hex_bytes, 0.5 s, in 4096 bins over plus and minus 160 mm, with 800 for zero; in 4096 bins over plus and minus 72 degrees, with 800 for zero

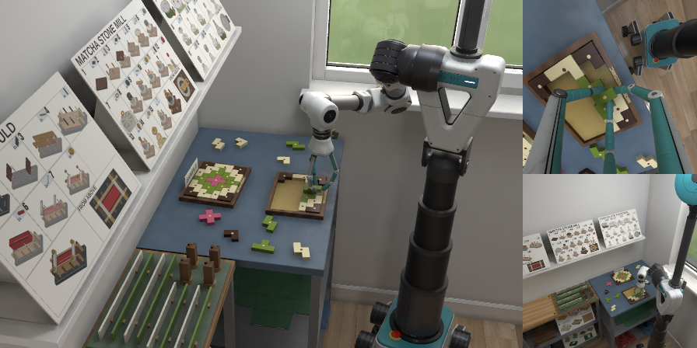R 193 1271 1846, -1 100 0, 35 0 -94, 24, tips 0 -19 199, 15 9 200, -16 9 200. Base. Camera 2198, 0 55 83, 100 0 0

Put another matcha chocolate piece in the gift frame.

7FD801809800800800F2C800800800800800800800800800800800800
